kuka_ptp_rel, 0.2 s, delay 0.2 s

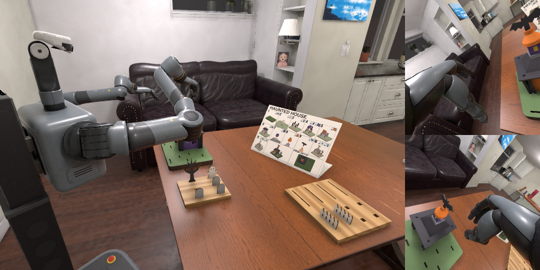R joints 79 42 -48 101 50 -94 67, 646 -35 359, 12 5 -99, 99 -4 12, 26, tips 17 25 123, 25 68 125, 6 68 124, -13 40 66. L joints 32 81 -27 122 43 -58 56, 628 289 272, 34 0 -94, -94 1 -34, 96, tips 17 13 122, 29 -106 123, 6 -107 125, -18 -107 121. Torso joints 588. Base. Camera -151 -847 673, 68 61 -42, 67 -74 1

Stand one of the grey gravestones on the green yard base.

R: PTP_REL {A1 -8.91, A2 7.85, A3 7.42, A4 8.21, A5 5.53, A6 4.27, A7 -5.76}
L: PTP_REL {A1 -0.09, A2 0.05, A3 0.05, A4 -0.04, A5 0.04, A6 0.11, A7 -0.03}
